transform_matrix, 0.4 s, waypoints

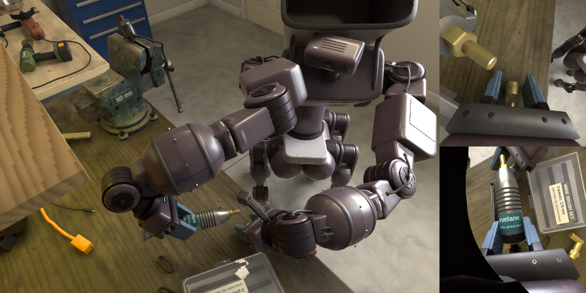R 798 -379 105, -5 60 -80, 92 34 20, 38. L 749 -238 24, -46 -54 -71, -73 68 -4, 41. Camera 1115 -233 711, -67 -11 -73, -10 99 -6
right matrix: -0.391 0.919 -0.048 0.798 0.727 0.341 0.596 -0.379 0.564 0.198 -0.802 0.105; gripper: 0.038
left matrix: -0.507 -0.732 -0.455 0.749 -0.499 0.680 -0.537 -0.238 0.703 -0.045 -0.710 0.024; gripper: 0.041

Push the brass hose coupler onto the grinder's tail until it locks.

right matrix: -0.389 0.920 -0.051 0.798 0.721 0.338 0.605 -0.379 0.574 0.199 -0.794 0.106; gripper: 0.028
left matrix: -0.507 -0.732 -0.456 0.749 -0.499 0.680 -0.537 -0.238 0.703 -0.045 -0.710 0.024; gripper: 0.001
